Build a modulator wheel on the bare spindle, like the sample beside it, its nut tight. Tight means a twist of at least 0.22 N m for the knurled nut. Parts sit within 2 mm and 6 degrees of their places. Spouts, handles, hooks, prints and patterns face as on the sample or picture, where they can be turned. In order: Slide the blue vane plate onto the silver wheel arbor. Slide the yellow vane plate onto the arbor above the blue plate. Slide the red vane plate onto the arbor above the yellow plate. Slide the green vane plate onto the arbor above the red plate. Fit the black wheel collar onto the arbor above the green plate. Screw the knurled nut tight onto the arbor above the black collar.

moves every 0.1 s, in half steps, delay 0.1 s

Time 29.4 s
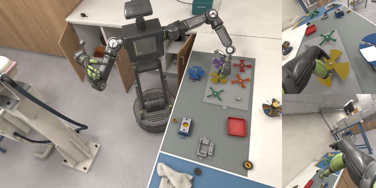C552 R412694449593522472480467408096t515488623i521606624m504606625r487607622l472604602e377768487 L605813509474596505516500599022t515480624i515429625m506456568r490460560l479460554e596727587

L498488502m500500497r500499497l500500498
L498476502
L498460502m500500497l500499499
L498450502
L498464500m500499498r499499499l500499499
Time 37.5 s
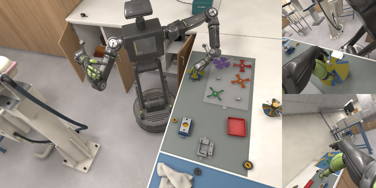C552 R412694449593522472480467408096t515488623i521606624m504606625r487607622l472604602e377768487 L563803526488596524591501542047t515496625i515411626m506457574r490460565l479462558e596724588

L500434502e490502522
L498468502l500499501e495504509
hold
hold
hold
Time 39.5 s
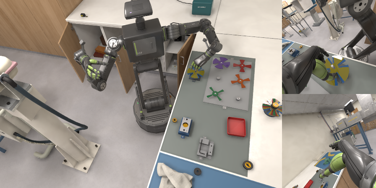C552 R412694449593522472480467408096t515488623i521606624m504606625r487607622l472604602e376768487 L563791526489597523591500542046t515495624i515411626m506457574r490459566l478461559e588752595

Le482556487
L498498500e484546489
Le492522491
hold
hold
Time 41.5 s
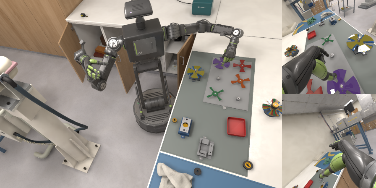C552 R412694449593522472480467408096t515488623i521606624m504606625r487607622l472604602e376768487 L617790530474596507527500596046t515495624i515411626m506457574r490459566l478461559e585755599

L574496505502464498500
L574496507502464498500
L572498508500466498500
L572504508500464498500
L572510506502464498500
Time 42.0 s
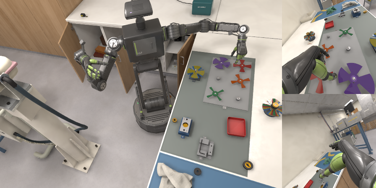C552 R412694449593522472480467408096t515488623i521606624m504606625r487607622l472604602e376768487 L638790531473596498493500600046t515495624i515411626m506457574r490459566l478461559e589752594

L566522507502464500500
L558534506500466500500e508506476
L547544504500468498500
L537544504500472498500
L519526503500484498500
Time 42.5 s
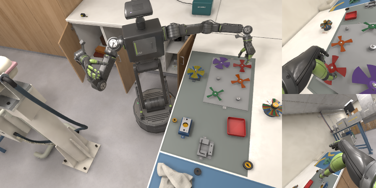C552 R412694449593522472480467408096t515488623i521606624m504606625r487607622l472604602e376768487 L656798532475596490461499592046t515495624i515411626m506457574r490459566l478461559e592751588

L504506501502494498500
hold
hold
hold
hold
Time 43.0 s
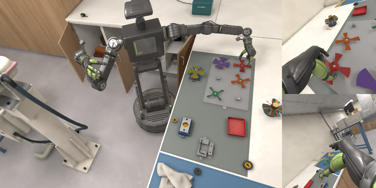C552 R412694449593522472480467408096t515488623i521606624m504606625r487607622l472604602e376768487 L659802533477597489454499589046t515495624i515411626m506457574r490459566l478461559e592752587

hold
L496496501
hold
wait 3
L498498500e499514492
hold
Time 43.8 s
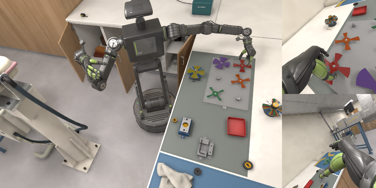C552 R412694449593522472480467408096t515488623i521606624m504606625r487607622l472604602e376768487 L659802533477597489454499589046t515495624i515411626m506457574r490459566l478461559e592753587

hold
hold
L496518499t500495500i501504500
L493540497498500500500
L494540499t500495500i500504500
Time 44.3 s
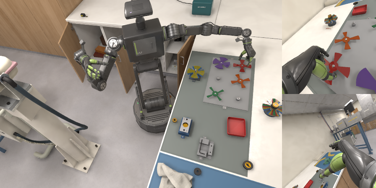C552 R412694449593522472480467408096t515488623i521606624m504606625r487607622l472604602e376768487 L659805532477597489454499589043t515493624i515413626m506457574r490459566l478461559e592754587

L496530499t500499500i500501500
L496520499t500495500i500505500r500500499
L498510500500502498500t500498500i500503500r500501500
L498502502t500494500i500506500r500500499
Lt500501500i499500500r500500501
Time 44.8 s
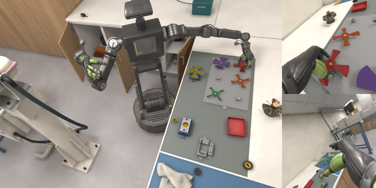C552 R412694449593522472480467408096t515488623i521606624m504606625r487607622l472604602e376768487 L658812532477597488455500589035t515488624i515418626m506457574r490460566l478461559e591758585

L498498500i500499500r500499500
Lr500500501
Lt500494500i500506500r500501500
Lt500488500i500512500r500501500
Lt500488500i500512500
Lt500498500i500503500r500499500
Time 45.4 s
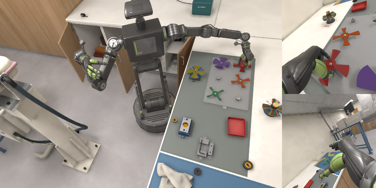C552 R412694449593522472480467408096t515488623i521606624m504606625r487607622l472604602e376768487 L658812532477597488455500589027t515483624i515424626m506457574r490460566l478461559e591758585

Lt500494498i501508498m500500499r500499498l501500499
Lt501487497i502514496m500500497r500500497l501500497
Lt501483496i502516496r500500497
Lt501481497i502516497m500500497r500500497l501500497
Li502516497m500500497r500500497
Lt501482497m500500497r500500497l500500498
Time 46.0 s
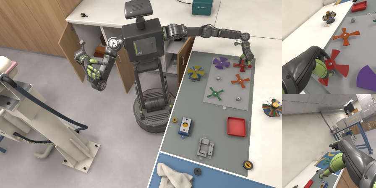C552 R412694449593522472480467408096t515488623i521606624m504606625r487607622l472604602e376768487 L658812532477597488455500589023t515481624i515428625m506457571r490460563l479461556e591758585

Lt501489498i501512498m500500497r500500497l500500498
L498488502t500493499i500508499m500500497r500500497l500500498
L498476500m500500497l500499498
L498460500r500499498
L498450500m500499498l500499499
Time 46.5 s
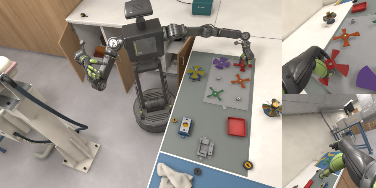C552 R412694449593522472480467408096t515488623i521606624m504606625r487607622l472604602e376768487 L658810532477597488455500589024t515481624i515427626m506456566r491460559l479460553e591757586

L498464500
Lt501492499r499499499l500499499
hold
hold
L471486499500514500500
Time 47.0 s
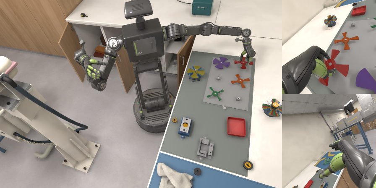C552 R412694449593522472480467408096t515488623i521606624m504606625r487607622l472604602e376768487 L658803532477597488455500589025t515481625i515427626m506456564r490459557l478459552e591755587

L443474498500528500500
L433470497500534500500
L432470496498536500500t500490498i501510498r500498499
L432472496500534500500t500488498i501511498
L432474494500534502500t501487497i502513497m500499499
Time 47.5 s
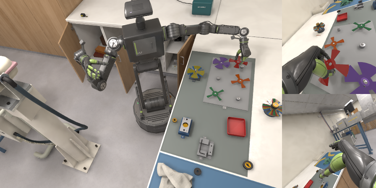C552 R412694449593522472480467408096t515488623i521606624m504606625r487607622l472604602e376768487 L643797531475597495481500598024t515481624i515427625m506456564r490458556l478458551e588756594

L432476494500536502500t501485497i502515497
L432480494500536500500t501484496i502516496e492508510
L430484494500534502500t501483496i502517496
L428488494498534502500
L428494494498536502500t501483497
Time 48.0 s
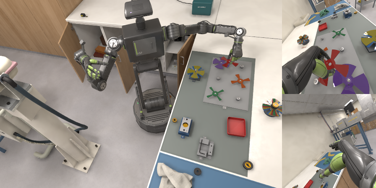C552 R412694449593522472480467408096t515488623i521606624m504606625r487607622l472604602e376768487 L624793530474597504514500599024t515480624i515428625m506455563r490457556l478458551e585757597

L426498495500536500500
L426498495500534500500e493508505
L428498494500534502500t501485497i502515497e494508503
L428498494500534502500t501483496i502516496e496504503
L428500494500534500500e498500502
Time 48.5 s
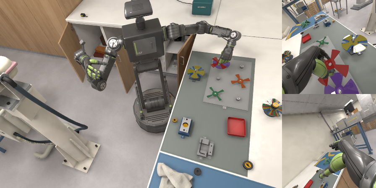C552 R412694449593522472480467408096t515488623i521606624m504606625r487607622l472604602e376768487 L606792529476596511543500590024t515480624i515428625m506455563r490457556l478458551e583758599

L428500494500536500500t501485497i502515497e500502498
L426498495500536502500t501487498i502513498e501502496
L428498494500534502500t500488498i501511498e503498495
L428500494500534500500t500487498i501514497
L428498494500534500500t501485497i502515496e514476498
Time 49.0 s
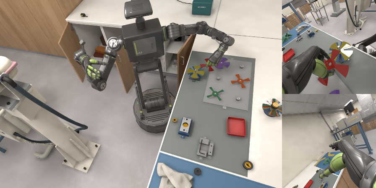C552 R412694449593522472480467408096t515488623i521606624m504606625r487607622l472604602e377768487 L587793527481596519571500571024t515480624i515427626m506455563r490457556l478458551e583758599

L428498494500534502500t501483497i502517496e519470493
L428500494500534502500
L432502496500532500500
L447504497500522500500t502484497i502514497
L463506498498514502500t502482496i502516496
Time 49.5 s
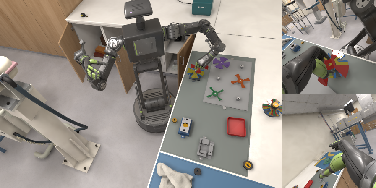C552 R412694449593522472480467408096t515488623i521606624m504606625r487607622l472604602e377768487 L567794526488596525590499544024t515481624i515428625m506455563r490457556l478458551e588752595

L480510499t502485497i502513497e501504496
L494512501t501491499i501508499l500500499e498508498
Lt501493499i501507499
Lt500493499l501500500
hold
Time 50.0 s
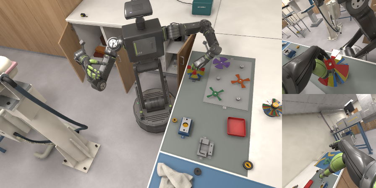C552 R412694449593522472480467408096t515488623i521606624m504606625r487607622l472604602e376768487 L563796526489596525592501538025t515481624i515427625m506455563r490457556l478458551e589752594

Lm500501501l500500501
hold
L500500500498500498500
L502504500495498497500
L500504502
L498506502
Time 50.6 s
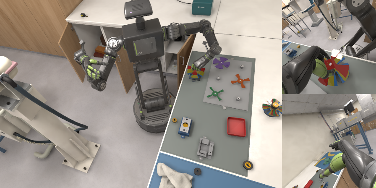C552 R412694449593522472480467408096t515488623i521606624m504606625r487607622l472604602e376768487 L563797525490597523592500539024t515481624i515427625m506456564r490457556l478459551e588752595

L498508500
L500510500
hold
hold
hold
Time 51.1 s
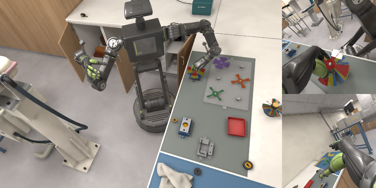C552 R412694449593522472480467408096t515488623i521606624m504606625r487607622l472604602e376768487 L563799526490597523592500539024t515481624i515427625m506456564r490457556l478458551e588752595

L498506502
L498512502
L500514502
L500514502
L500516502
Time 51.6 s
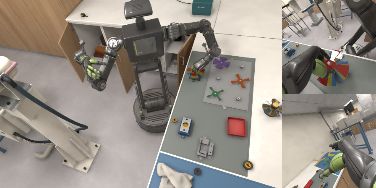C552 R412694449593522472480467408096t515488623i521606624m504606625r487607622l472604602e376768487 L563802526490597523592500539024t515481624i515427625m506456564r490457556l478458551e588752595

L500516502e498508498
L500510500
L498506500
hold
hold
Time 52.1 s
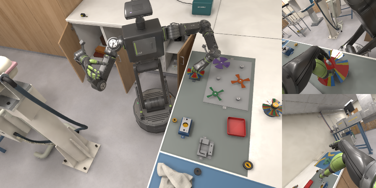C552 R412694449593522472480467408096t515488623i521606624m504606625r487607622l472604602e376768487 L563805526490597523592500539024t515481624i515427625m506456564r490457556l478458551e588753595

L500500502t501493499i500506499
Lt500498500i500502500
Lt500501500i500499500
Lt500503500i500497500
Lt500505500i500495500
Lt500516500i500484500m500501505r500502503l500501501
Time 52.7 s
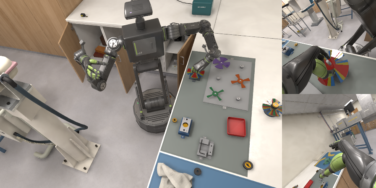C552 R412694449593522472480467408096t515488623i521606624m504606625r487607622l472604602e376768487 L563805526490597523592501539027t515483624i515425625m506456564r490457556l478458551e588753595

Lt500513500i500482500m500500506r500501503l501502505
L498498500i500483499m500500506r500502506l500501504
Lt500502500i500494499m500500506r500501504l501501503
Li500502500l501500502
L498496500t500499500i500505501r500500502
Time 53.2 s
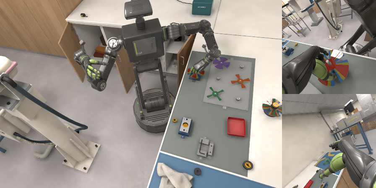C552 R412694449593522472480467408096t515488623i521606624m504606625r487607622l472604602e376768487 L563805526490597523592500539050t515496624i515405625m506456572r490459562l478460556e588753595

L500480502i500504501r500500502l500500502
L500458502r500500502
L498436502i500501500r500500502l500500502e500498500
L498426500e502498498
L498450500
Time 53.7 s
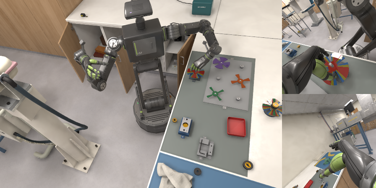C552 R412694449593522472480467408096t515488623i521606624m504606625r487607622l472604602e376768487 L563795526490597522592500539047t515495624i515410626m506456574r490459565l478461559e588753595

Lr500501501
hold
hold
hold
hold
Le498510498
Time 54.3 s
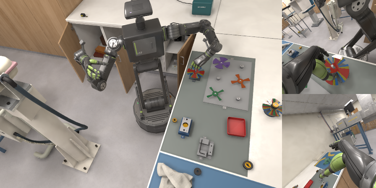C552 R412694449593522472480467408096t515488623i521606624m504606625r487607622l472604602e377768487 L563791526490597523592500539047t515495624i515410626m506456574r490460566l478460559e588752595

Le491528495
Le486542492
Le484546491
L498498502e484546489
Le486536490
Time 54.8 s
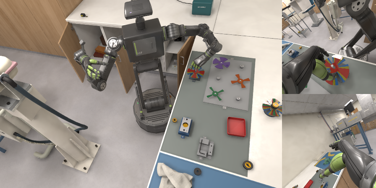C552 R412694449593522472480467408096t515488623i521606624m504606625r487607622l472604602e376768487 L563791526490597523592500539047t515495624i515410626m506456574r490460566l478460559e585763593

hold
hold
hold
B501495507
B503485522
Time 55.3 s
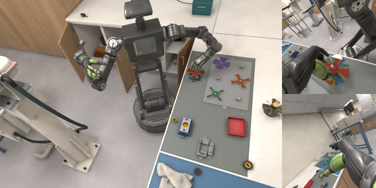C552 R412694449593522472480467408096t515488623i521606624m504606625r487607622l472604602e376768487 L563791526490597523592500539047t515495624i515410626m506456574r490460566l478460559e584765592

B505474540
L489494498500500500500 B507465553
B508460559
B508461557
B507468548
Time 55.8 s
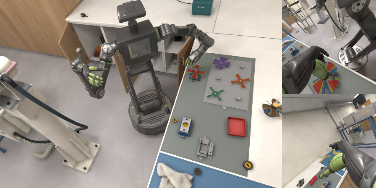C552 R416694433597522491498467406096t515488623i521606624m504606625r487607622l472604602e375768463 L549790538486597520582500557047t515495624i515410626m506456574r490460566l478460559e558765608

B505478534
B502491515
hold
hold
hold
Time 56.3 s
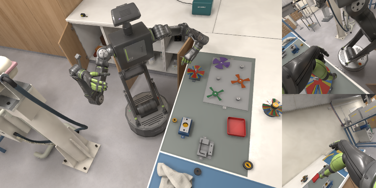C552 R420694429597522497504467406096t515488623i521606624m504606625r487607622l472604602e376768455 L546791542484597519579501562047t515495624i515410626m506456574r490460566l478460559e549765611

hold
hold
hold
hold
L500500502
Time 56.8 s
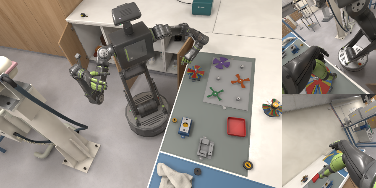C552 R419694429597522496504467406096t515488623i521606624m504606625r487607622l472604602e376768456 L546791542484597519579500562047t515495624i515410626m506456574r490460566l478460559e549765611

hold
hold
L500498502
L505498503504496497500
L511496504507490495500
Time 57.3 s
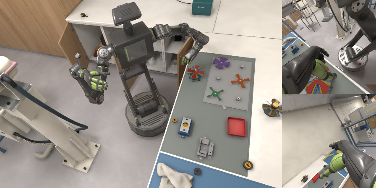C552 R420694429597522497504467406096t515488623i521606624m504606625r487607622l472604602e376768456 L546791542484597519579500562047t515495624i515410626m506456574r490460566l478460559e549765611

L519496507511486492500e507480507
L528496511514482489500e510472508
L535496514518478487500e510468510
L539494514519474482500e512462510
L544490511521470480500e516458507
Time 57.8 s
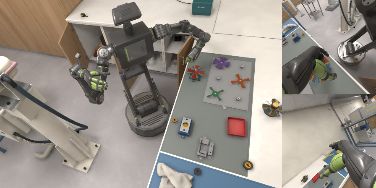C552 R420694429597522497504467406096t515488623i521606624m504606625r487607622l472604602e376768456 L554790545490595530566484573047t515495624i515410626m506456574r490460566l478460559e551759613

L550486510521468478500e517454505
L556484507520464474500e518450501
L560480504522462472500e523446494
L562476495519462470500e525446492
L563474487515462467500e527446481
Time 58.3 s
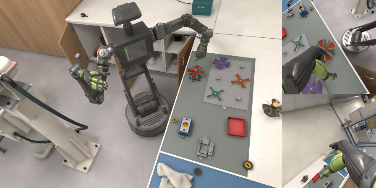C552 R420694429597522497504467406096t515488623i521606624m504606625r487607622l472604602e376768456 L570786547498588547532456584047t515495624i515410626m506456574r490460566l478460559e556746614

L561474477510462466500e526448477
L559474467506462466500e529450469
L557474456502464467500e530456464
L551476444498466468500e531464458
Re500500500 L543480434493468469500e530468452
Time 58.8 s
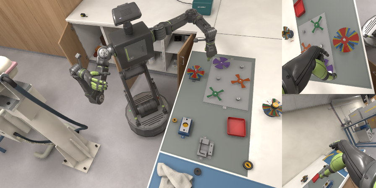C552 R420694429597522497504467406096t515488623i521606624m504606625r487607622l472604602e376768456 L587780538506584553486448584047t515495624i515410626m506456574r490460566l478460559e564732607

L536486425487470472500e528480449
L528494416482472477500e527492445
L521498411478474479500
L511506409475476484500
L503512410472476489500e517512448
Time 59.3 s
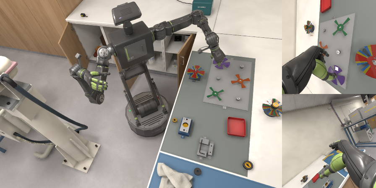C552 R420694429597522496504467406096t515488623i521606624m504606625r487607622l472604602e376768456 L597778515512590543452467582047t515495624i515410626m506456574r490460566l478460559e572727592

Re497500496 L497518413470476493500e514530451
L492522416469476497500e509540456
L486532409462472503500e508550450
L483542412461470507500e504558455
L486538431467474510500e499554470
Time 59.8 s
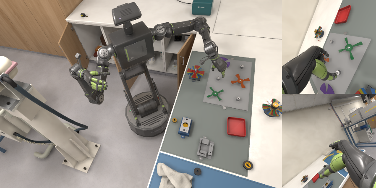C552 R420694429597522496504467406096t515488623i521606624m504606625r487607622l472604602e375768456 L595785491506598518434490574047t515495624i515410626m506456574r490460566l478460559e576734578

L486532446469476509500e496546478
L487532458473476511500e495542483
L488530466476478512500e492546487
L491528473478480512500e490542492
L492528479481480509500e491536493
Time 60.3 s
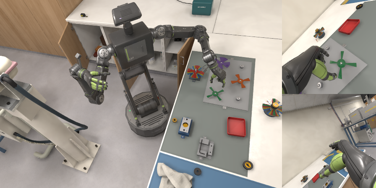C552 R420694429597522497504467406096t515488623i521606624m504606625r487607622l472604602e375768456 L591795476494600493419500558047t515495624i515410626m506456574r490460566l478460559e574747572

L495522485483482509500e489536496
L496520489485484509500e490530500
L497516494489488508500e492522499
L498512498493490505500e494518499
L498508498494494503500
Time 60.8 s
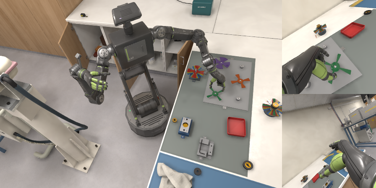C552 R420694429597522497504467406096t515488623i521606624m504606625r487607622l472604602e376768456 L591801472488597478411499546047t515495624i515410626m506456574r490460566l478460559e572756571

L498502498496496501500
hold
L498498502
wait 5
L498496502
hold
hold
L498522500t500498500i500501500
